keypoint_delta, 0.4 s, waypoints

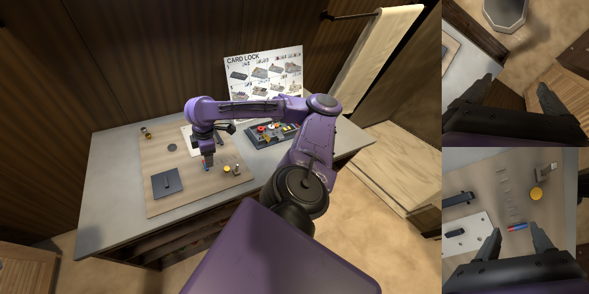R -52 487 369, 1 100 0, 29 0 -96, 60. L -400 320 -14, 0 100 0, -60 0 -80, 94. Base. Head -53 49. Camera 548, 0 76 65, 100 0 0

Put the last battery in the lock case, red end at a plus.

R492535495491499496504499501 L500500500 B500500500
